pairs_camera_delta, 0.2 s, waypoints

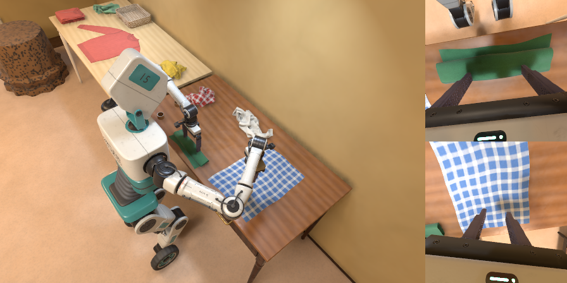R 190 173 1408, -4 64 77, 33 74 -59, 50. L -125 7 1677, -3 64 77, -59 -63 50, 128. Base. Camera 2118, 3 -64 -77

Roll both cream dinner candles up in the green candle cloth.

L: position x=+0 y=+1 z=+1 | base forward=+0 left=+0 turn_left=+0.0
